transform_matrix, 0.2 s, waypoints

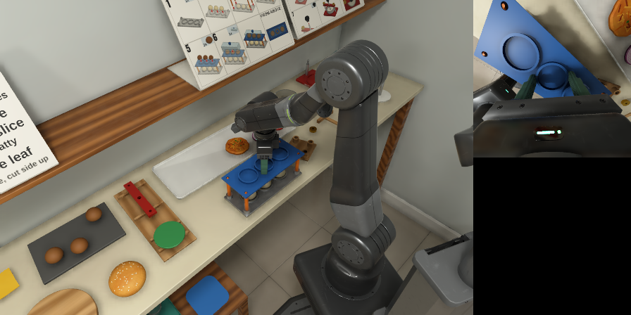R 441 115 120, 1 0 -100, 93 -36 0, 65. Base. Camera -302 415 935, 69 -19 -70, -32 -95 -5
matrix: 0.362 0.932 0.006 0.441 0.932 -0.362 0.004 0.115 0.006 0.004 -1.000 0.120; gripper: 0.065
base: 0.000 0.000 0.000

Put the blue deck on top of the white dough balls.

matrix: 0.362 0.932 0.006 0.440 0.932 -0.362 0.003 0.114 0.005 0.004 -1.000 0.114; gripper: 0.056
